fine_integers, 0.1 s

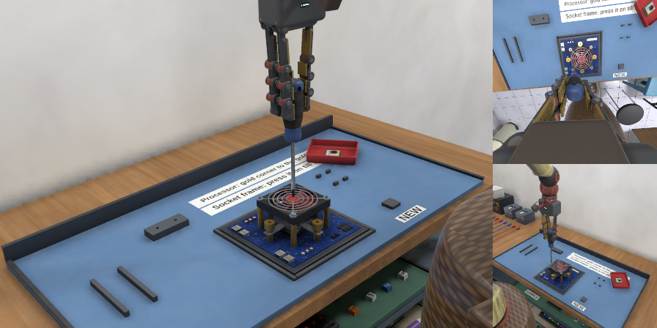R 433 154 280, 0 0 -100, 16 -99 0, 31. Camera -304 622 596, 80 -41 -43, -48 -88 -4
43322,15440,27983,-31281,-2499,-19,3085

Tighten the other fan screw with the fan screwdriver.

44797,14508,27994,-29908,-9743,-84,2185
